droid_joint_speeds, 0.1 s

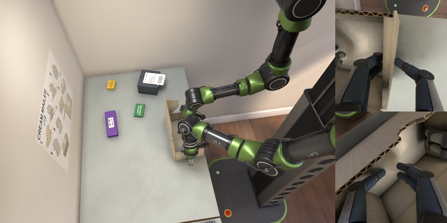R joints -1 -14 94 -13 -79 -59, 409 -188 29, 33 38 -86, 34 81 49, 23, tips 0 -21 145, 12 20 147, -12 20 146. L joints -43 13 65 -22 -100 -45, 404 -50 25, 1 -16 -99, -3 99 -16, 6, tips 0 14 141, 12 -9 145, -12 -9 145. Torso joints 779. Base. Camera 549 434 1180, -6 -54 -84, -99 13 -1

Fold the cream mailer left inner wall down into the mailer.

[0.00, 0.01, -0.01, 0.00, 0.01, 0.00, 0.63, 0.000, 0.000, 0.000, 0.000, 0.000, 0.000, 0.000, 0.000, 0.000, 0.00, 0.01, -0.02, 0.00, 0.01, 0.00, 0.89, 0.000, 0.043, 0.009, 0.000, -0.049, 0.005, 0.000, -0.049, 0.005, 0.002, 0.000, 0.000, 0.00]
